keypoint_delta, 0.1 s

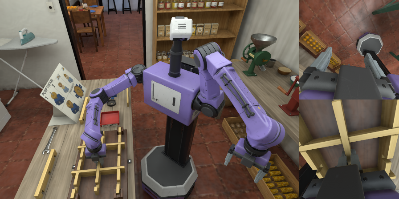R -265 835 528, 0 100 0, -99 0 -11, 14. L 332 600 349, 0 100 0, -77 0 64, 94. Base. Camera 898, 0 62 78, 100 0 0

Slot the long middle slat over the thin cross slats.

R500501500518500502482500498 L500500500 B500500500
